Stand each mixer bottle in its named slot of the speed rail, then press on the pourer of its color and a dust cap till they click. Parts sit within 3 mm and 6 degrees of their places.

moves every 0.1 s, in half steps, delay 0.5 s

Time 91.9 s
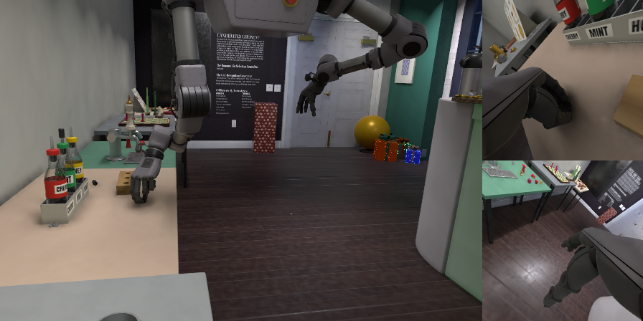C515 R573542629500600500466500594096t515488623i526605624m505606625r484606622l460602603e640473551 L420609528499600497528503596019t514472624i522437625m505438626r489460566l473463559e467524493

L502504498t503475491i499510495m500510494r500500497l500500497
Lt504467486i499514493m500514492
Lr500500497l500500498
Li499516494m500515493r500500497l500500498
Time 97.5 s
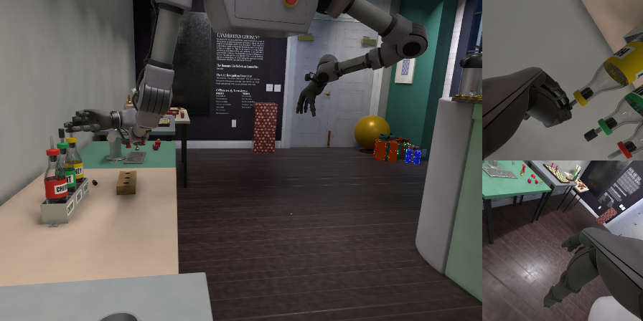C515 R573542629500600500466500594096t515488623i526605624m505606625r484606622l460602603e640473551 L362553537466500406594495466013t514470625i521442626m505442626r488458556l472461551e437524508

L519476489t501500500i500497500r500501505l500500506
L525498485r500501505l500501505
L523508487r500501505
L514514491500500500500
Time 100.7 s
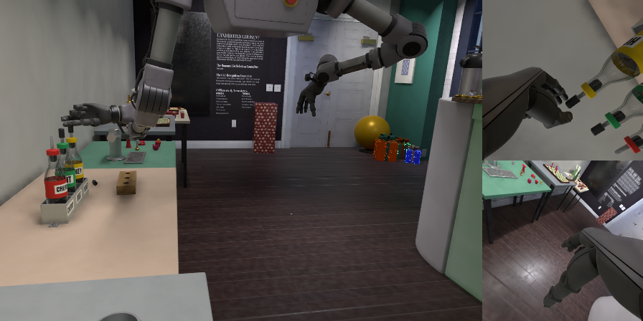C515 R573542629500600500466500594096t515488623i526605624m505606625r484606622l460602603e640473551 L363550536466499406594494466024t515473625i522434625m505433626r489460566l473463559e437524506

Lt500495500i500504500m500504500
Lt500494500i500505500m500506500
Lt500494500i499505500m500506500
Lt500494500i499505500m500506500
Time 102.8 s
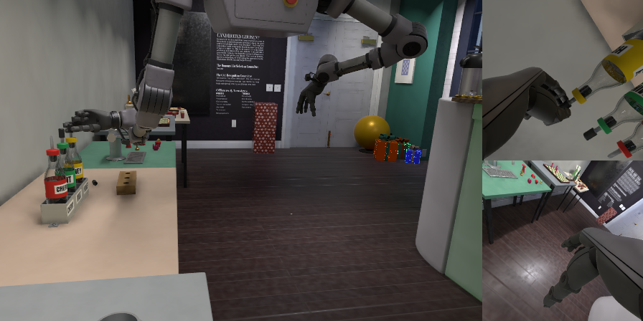C515 R573542629500600500466500594096t515488623i526605624m505606625r484606622l460602603e639473551 L363553536466500406594494466010t515465624i522440625m505440625r488459558l473462553e438524507

L500498500i500499500m500499500
Lr500500501
Lt500500499i500499500m500498500
Lt500501500i500499500
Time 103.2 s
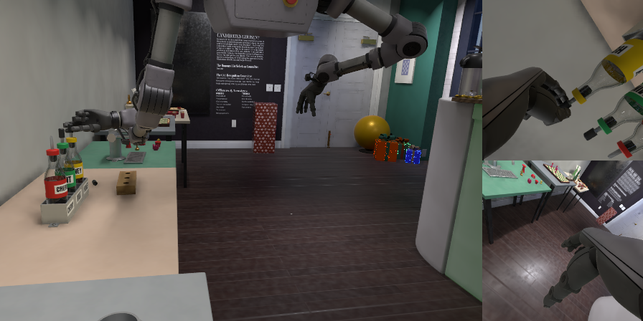C515 R573542629500600500466500594096t515488623i526605624m505606625r484606622l460602603e639473551 L363553536466500406594494466011t515466624i522439625m505440625r488458556l472461551e438524507

Lt500505500i500495500m500495500
Lt500507500i501493500m500494500r500501504l500501503
Li500495500r500501505l500501505
Lt500501500i500500501m500500499r500501506l500501505
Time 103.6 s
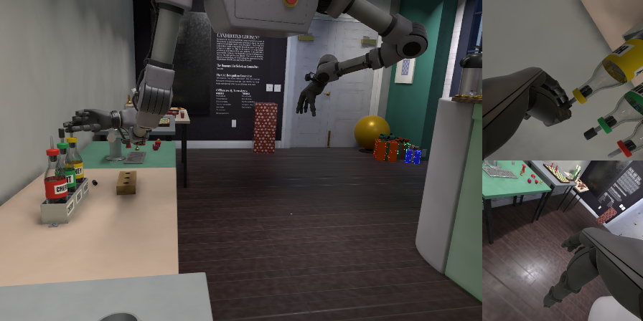C515 R573542629500600500466500594096t515488623i526605624m505606625r484606622l460602603e640473551 L363553536466500406594494466014t515467624i522438625m505438625r488459557l473461552e438524507

L505496510t500502500i500498500m500498500r500500505l500501504
L509492526t500505500i500495500m500494500r500500504
L517494551508496502500t500507500i501493500m500492500
L520500571520492503500t500506500
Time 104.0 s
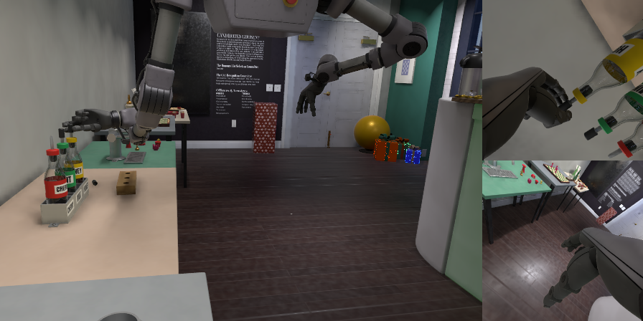C515 R573542629500600500466500594096t515488623i526605624m505606625r484606622l460602603e639473551 L363553536466500406594495466026t515474624i522432625m505433626r489459560l473462555e438524507

L514512573534486504500
L505526556544480506500
L498538538550476507500
L495540528550476507500
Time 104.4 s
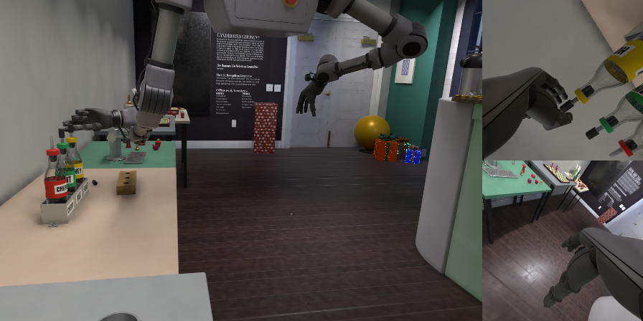C515 R573542629500600500466500594096t515488623i526605624m505606625r484606622l460602603e640473551 L364552541466501406594495466035t515478624i523428625m505427625r489460566l473463559e439524512

L495542524552476507500
L493542524552478507500
L493542522552478507500
L493542520552476507500
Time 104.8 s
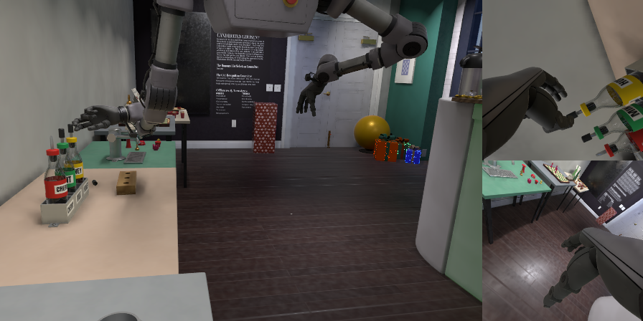C515 R573542629500600500466500594096t515488623i526605624m505606625r484606622l460602603e639473551 L366556552476523406597506477041t515481624i523425626m505425625r489460566l473463559e438521526

L493544520554476507500
L493542520552478507500
L495544520552478507500
L495546518552476507500
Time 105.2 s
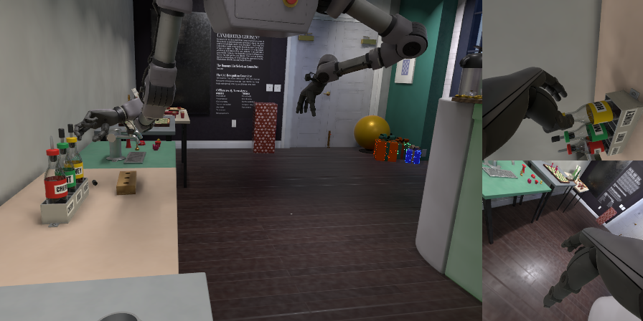C515 R573542629500600500466500594096t515488623i526605624m505606625r484606622l460602603e640473551 L366568558490559420599517500041t515481624i523425626m505425625r489460566l473463559e435520531

L495550516552476507500
L495552516550476507500
L497562516550478507500
L497568516548478507500
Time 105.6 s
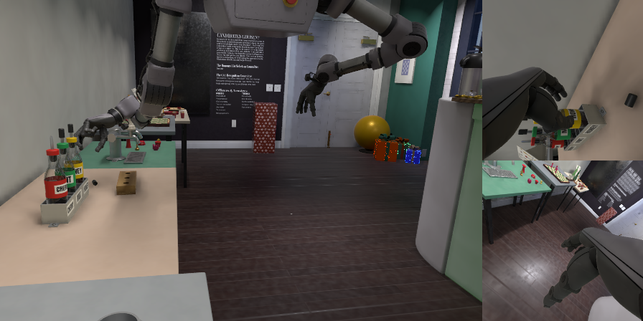C515 R573542629500600500466500594096t515488623i526605624m505606625r484606622l460602603e640473551 L365576563497582442596518521041t515481624i523425626m505425625r489460566l473463559e434519530

L499564512538484506500
L498548508522490503500
L500528504510496501500
L500512502
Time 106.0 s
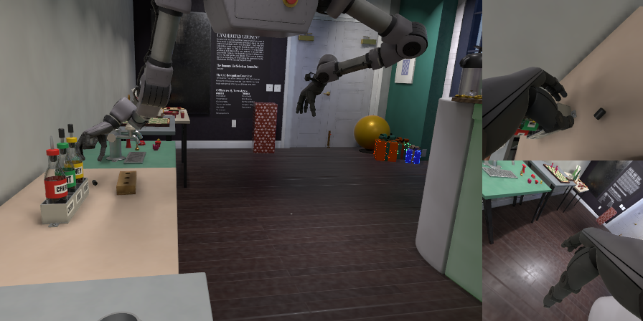C515 R573542629500600500466500594096t515488623i526605624m505606625r484606622l460602603e640473551 L364589569500598479589510544041t515481624i523425626m505425625r489460566l473463559e433520526

hold
hold
L500508500t500499500i500502500
L500520498t500495500i500505500m500504500
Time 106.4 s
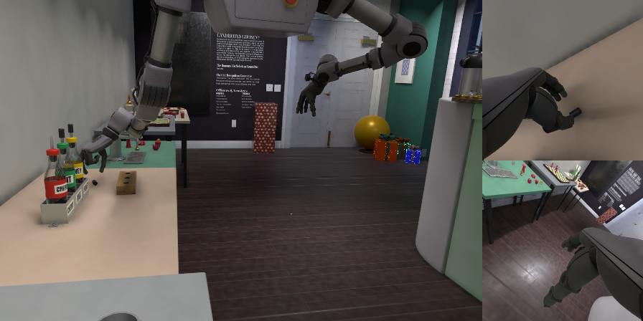C515 R574542629500600500466500594096t515488623i526605624m505606625r484606622l460602603e639473551 L364600571498600498585503553041t515481624i523425626m505425625r489460566l473463559e433520526

L500532500i499506500
L500536500t500496500i499506500m500505500
L500530502t500496500i499506499m500505500
L500522500i499506499m500505500
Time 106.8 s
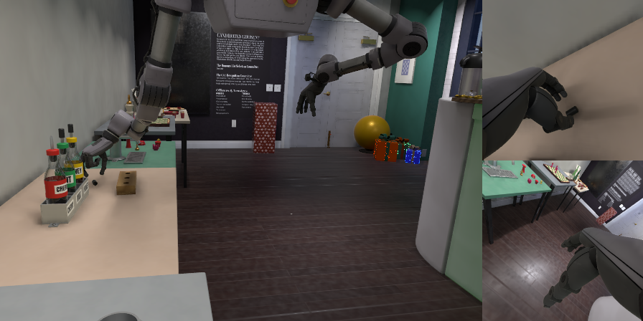C515 R573542629500600500466500594096t515488623i526605624m505606625r484606622l460602603e639473551 L364601571498600498585503553041t515481624i523426626m505425625r489460566l473463559e433520527

Lt500497500i500505500m500505500
Lt500496500m500505500
L502502498i500504500m500505500
Lt501496500i500505500m500505500
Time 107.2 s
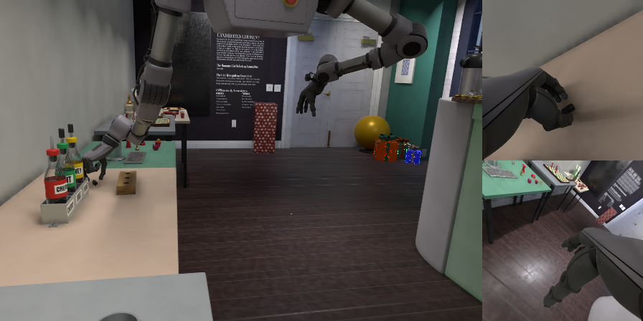C515 R573542629500600500466500594096t515488623i526605624m505606625r484606622l460602603e640473551 L363607571498600498585503553030t515476624i522432626m505430625r489460566l473463559e432518532

Lt500495500i500505500m500505500
Lt500495500i500505500m500505500
Lt500494500i499505500m500505500
Lt501499500i500501500m500505500
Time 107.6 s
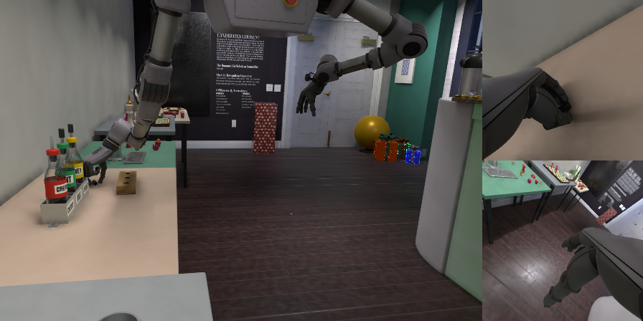C515 R573542629500600500466500594096t515488623i526605624m505606625r484606622l460602603e640473551 L363609571498600499585503553021t514473624i522438625m505436625r489460566l473463559e431518533

Lt502489497i500504498m500503498
Lt503477492i499510495m500507495r500500497l500499498
Lt504467487i499515494m500512493l500500497
Lt503468486i499516493r500500497
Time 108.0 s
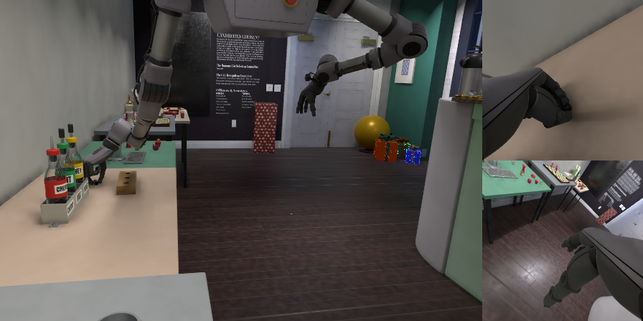C515 R573542629500600500466500594096t515488623i526605624m505606625r484606622l460602603e640473551 L364609572498600499585502553013t514471625i521443626m505442625r489460566l473463559e431518533

Lm500513494r500500497l500500498
Lt504469487i499517493m500513493l500500498
L500490498m500514493r500500497l500500498
L500472498r500499497l500499498
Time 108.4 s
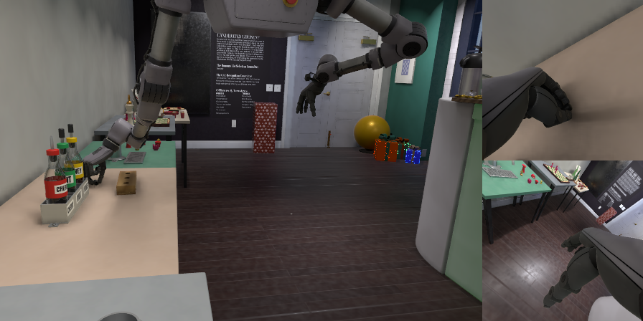C515 R574542629500600500466500594096t515488623i526605624m505606625r484606622l460602603e640473551 L364609572498600499585502553010t515469624i521444625m505444624r489460564l473462558e431518533

L504444494492506494500
L509424487481514487500t505470487r500499497l500499498
L513426479471524481500
L517440475463530476500
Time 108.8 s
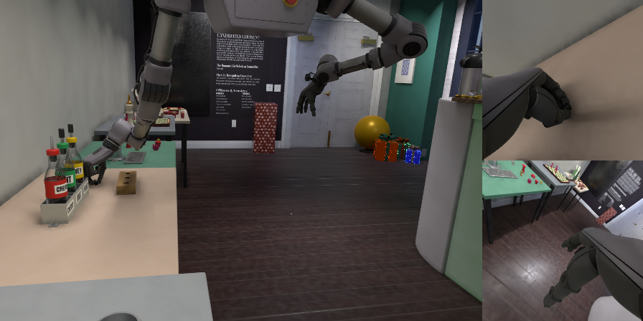C515 R573542629500600500466500594096t515488623i526605624m505606625r484606622l460602603e639473551 L364609571498600499585503553009t514468624i521444625m505443625r489460561l473462555e432518532

L521458471458532472500r500499499l500499499
L523464473458534470500
L522466471458534470500
L522466471458534470500
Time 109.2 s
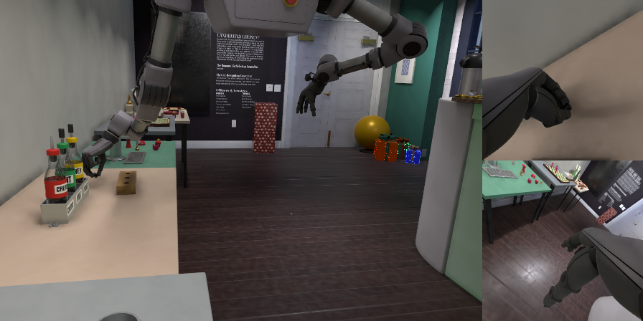C515 R573542629500600500466500594096t515488623i526605624m505606625r484606622l460602603e640473551 L365597569503599490588502547009t514468624i521444626m505443625r488458557l473461553e433521524

L522466471458534470500
L521468471458532472500
L520470469458532472500
L520472469458532470500
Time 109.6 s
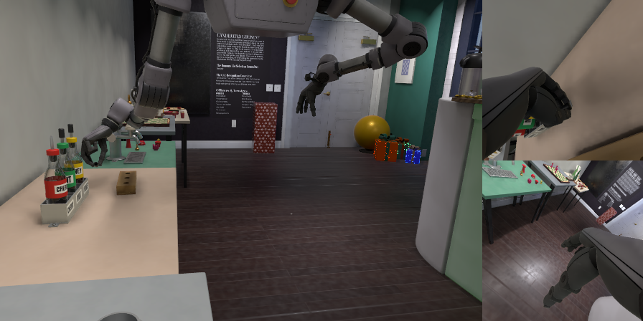C515 R573542629500600500466500594096t515488623i526605624m505606625r484606622l460602603e640473551 L370586561517589457597493523009t514468624i521444626m505444625r488457556l472460551e433521523

L520472467458534470500
L520474465458534470500
L520476465460532472500
L518476463458532470500
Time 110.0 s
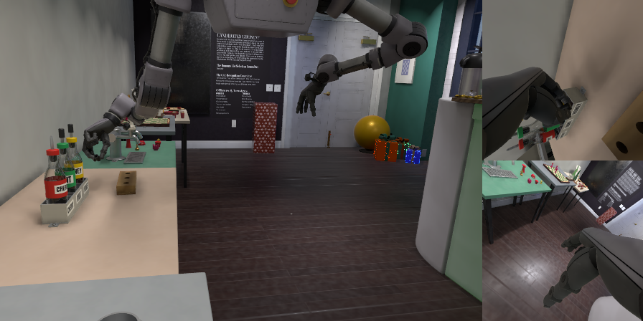C515 R573542629500600500466500594096t515488623i526605624m505606625r484606622l460602603e639473551 L375579554519568430597477504009t514468624i521444626m505444625r488457556l472460551e434521524

L516478461458534470500
L514480461460532470500
L514482459458532470500
L510482459458530470500
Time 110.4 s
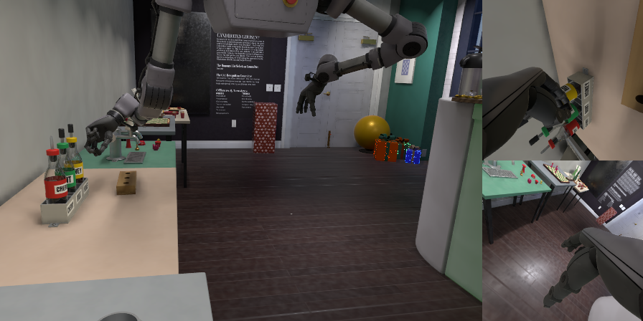C515 R573542629500600500466500594096t515488623i526605624m505606625r484606622l460602603e639473551 L378573548513545412591459492009t514468624i521444626m505444625r488457556l472460551e436522522

L508482460456530470500
L508482460458528470500
L508482460456528470500
L506480460456526470500
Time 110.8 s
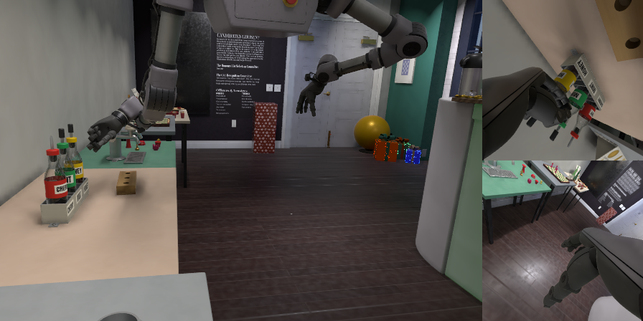C515 R573542629500600500466500594096t515488623i526605624m505606625r484606622l460602603e640473551 L381567538495513401575436488009t514468624i521444626m505444625r488457556l472460551e440523518

L504478460454524470500
L502478462454524470500
L502478462452522470500
L502478462452522470500
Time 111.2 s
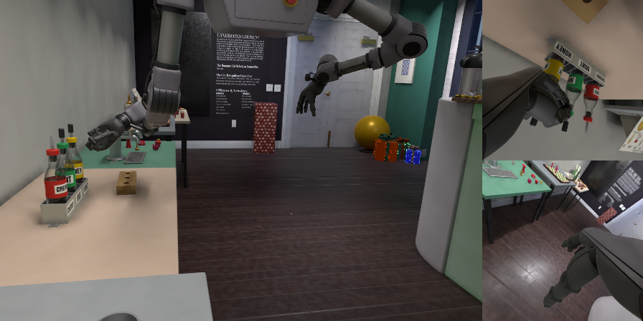C515 R573542629500600500466500594096t515488623i526605624m505606625r484606622l460602603e640473551 L382562530474486404558418496009t514468624i521444626m505444625r488457556l472460551e444525511

L500476462452520470500
L498476460452520470500
L496478462452520472500
L496480460450520473500
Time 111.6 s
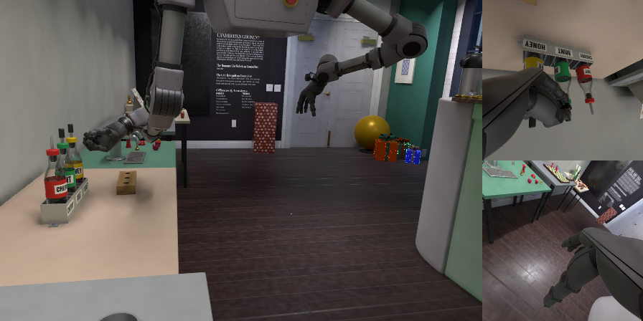C515 R573542629500600500466500594096t515488623i526605624m505606625r484606622l460602603e640473551 L382556522453465419540410516009t514468624i521444626m505444625r488457556l472460551e447525503

L496482460450520473500
L494482458450518473500
L492482458450518473500t504470488i499518492l500499499
L492482458450518473500
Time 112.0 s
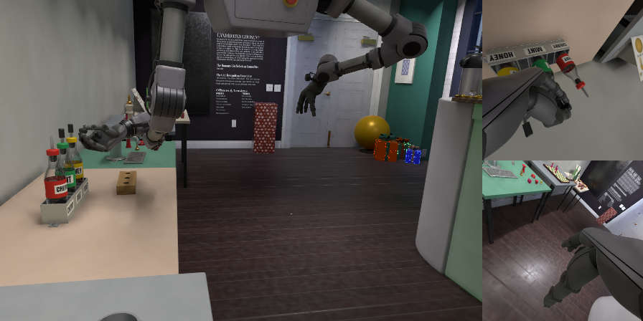C515 R573542629500600500466500594096t515488623i526605624m505606625r484606622l460602603e640473551 L381552516436454438526411538009t514468624i521444626m505444625r488457556l472460551e450524492

L490482456450518473500
L490484456450518473500
L488484459450518473500
L488484459450516473500
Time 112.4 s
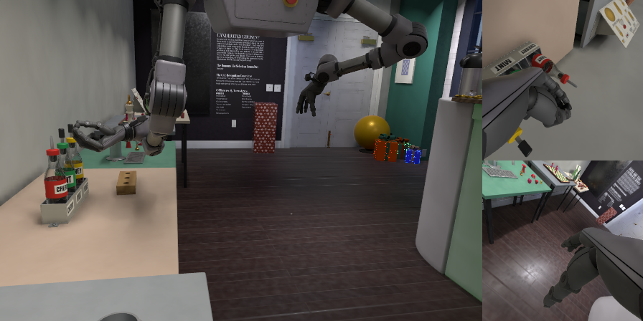C515 R574542629500600500466500594096t515488623i526605624m505606625r484606622l460602603e640473551 L379548509419452466517426565009t514468624i521444626m505444625r488457556l472460551e452521479

L486484455450516473500
L486486455450516473500
L486488459451516475500
L484490461453516474500
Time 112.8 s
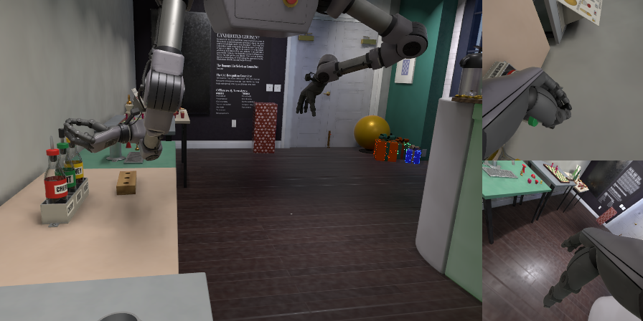C515 R573542629500600500466500594096t515488623i526605624m505606625r484606622l460602603e640473551 L376544500407464496514453587009t514468624i521444626m505444625r488457556l472459550e452514465

L486502469463512480500
L491518480477508487500
L498520492490504495500
hold
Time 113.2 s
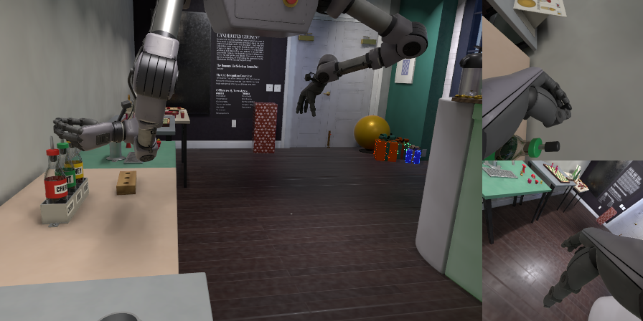C515 R573542629500600500466500594096t515488623i526605624m505606625r484606622l460602603e640473551 L374542493403483514518479596009t514468624i521444626m505444625r488457556l472459550e449504450

hold
hold
L502506500502500502500
L502512500504500504500
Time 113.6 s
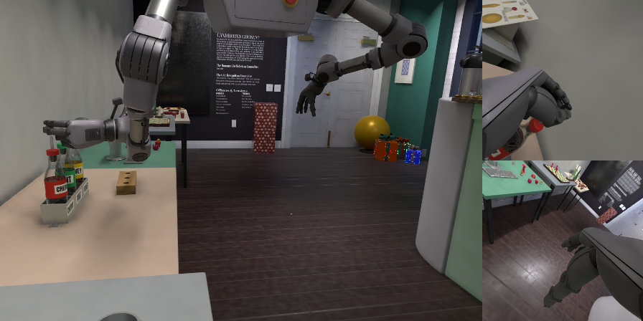C515 R574542629500600500466500594096t515488623i526605624m505606625r484606622l460602603e640473551 L371545488403500524524499597009t514468624i521444626m505444625r488457556l472459550e447499445

L502518500
L500520500
L502522496
L502522494
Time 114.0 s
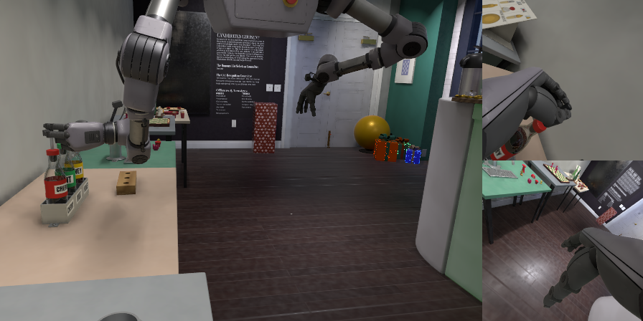C515 R573542629500600500466500594096t515488623i526605624m505606625r484606622l460602603e639473551 L371545487403499524524499597009t514468624i521444626m505444625r488457556l472459550e448499446

L502518496
L500512500
L500506500
hold
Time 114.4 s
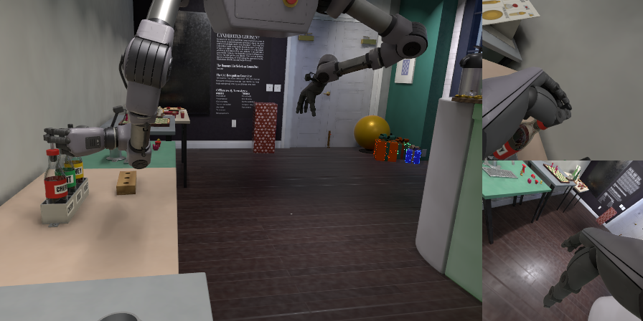C515 R573542629500600500466500594096t515488623i526605624m505606625r484606622l460602603e640473551 L372549487403498524524498597009t514468624i521444626m505444625r488457556l472459550e449502448

hold
L500500500
hold
hold
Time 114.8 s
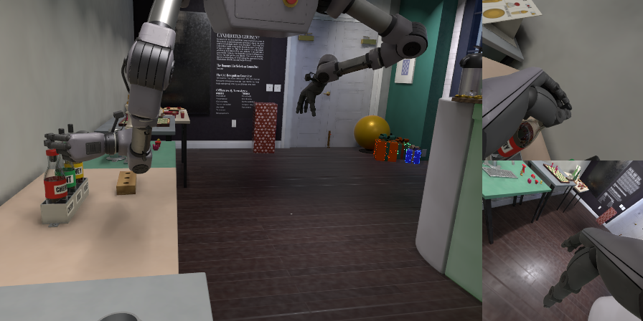C515 R573542629500600500466500594096t515488623i526605624m505606625r484606622l460602603e640473551 L372552487403497524524498597009t514468624i521444625m505444625r488457556l472459550e449503449

hold
hold
hold
hold
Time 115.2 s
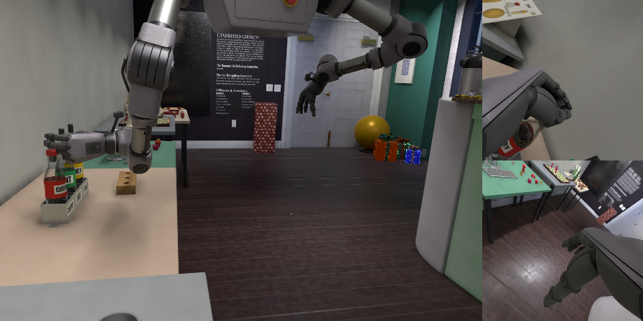C515 R573542629500600500466500594096t515488623i526605624m505606625r484606622l460602603e640473551 L372552487403498524524498597009t514468624i521444625m505444625r488457556l472459550e449503449

hold
Lt504471488m500513493
Lt502486496i499508497m500506497
Lt500501500i500499500m500501500
Lm500499500
Li500499500
Lt500500499i500499500m500499500
Li500499500m500498500
Lt500504500i501495500m500494500r500500501l500500501
Lt500506500i501491500m500492500r500501505l500501504
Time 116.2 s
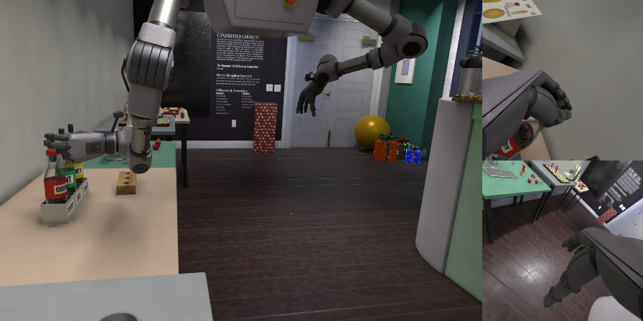C515 R573542629500600500466500594096t515488623i526605624m505606625r484606622l460602603e639473551 L372552487403498524524498597012t515470625i521443626m505443625r488457556l472459550e449503449

Lt500503500i501493500r500503506l501503505
Lt501500500r500502507l501502506
Lt501497500r500501505
Ll500500503
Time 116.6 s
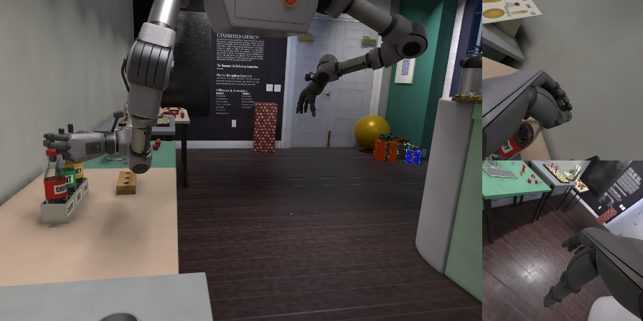C515 R573542629500600500466500594096t515488623i526605624m505606625r484606622l460602603e640473551 L372552487403498524524498597015t514471624i521441626m505441625r488457556l472459550e449503449

Lr500500502l500500502
L500498500
L500490500
L500478500
